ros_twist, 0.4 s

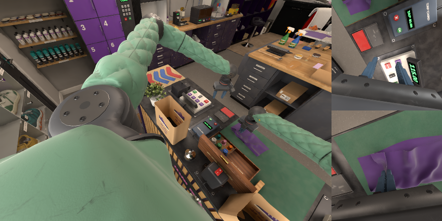R 827 123 903, 0 -1 -100, -10 -99 2, 3. L 794 379 1072, 0 0 -100, -82 57 0, 51. Base. Head 55 50. Camera 112 68 1696, 36 52 -77, 82 -57 -1

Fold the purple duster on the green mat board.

right_twist: {linear: {x: 0.000, y: 0.015, z: 0.003}, angular: {x: 0.00, y: 0.00, z: 0.00}}
right_gripper: {position: 0.009}
left_twist: {linear: {x: 0.000, y: 0.001, z: 0.000}, angular: {x: 0.00, y: 0.00, z: 0.00}}
left_gripper: {position: 0.051}
cmd_vel: {linear: {x: 0.000, y: 0.000}, angular: {z: 0.000}}
head: {pan: 0.00, tilt: 0.00}
